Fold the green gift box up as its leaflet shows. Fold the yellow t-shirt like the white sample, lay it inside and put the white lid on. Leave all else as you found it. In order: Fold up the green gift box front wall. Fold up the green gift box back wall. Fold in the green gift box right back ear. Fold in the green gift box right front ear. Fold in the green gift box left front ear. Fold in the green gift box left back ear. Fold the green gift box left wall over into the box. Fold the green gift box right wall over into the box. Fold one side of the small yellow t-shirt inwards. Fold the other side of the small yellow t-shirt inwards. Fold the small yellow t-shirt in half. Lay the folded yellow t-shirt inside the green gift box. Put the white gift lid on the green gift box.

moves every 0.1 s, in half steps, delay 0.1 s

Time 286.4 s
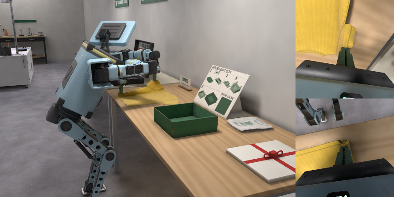C516 R445645792492599512463486592004e503583730 L513627827500599512463489592003e452579868

R505494485508500504500 L525486442506500500500
R505496485508500504500 L522492445506500500500
R504498492503500503500 L513496465
hold
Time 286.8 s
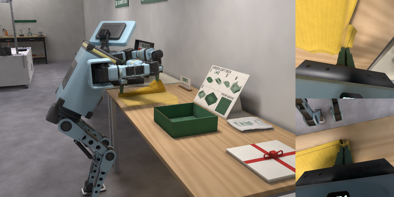C516 R446644789489598517464480591004e506584726 L517625816500599516463485592003e458578859

L501500502
R500500500
hold
hold
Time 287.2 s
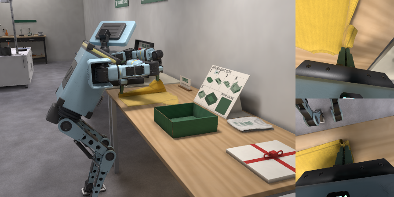C516 R446644789489598516464481591004e506584725 L517625816500599516463485592003e459577858

R502500499
hold
hold
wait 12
R500498496503502503500 L511500477504500499500
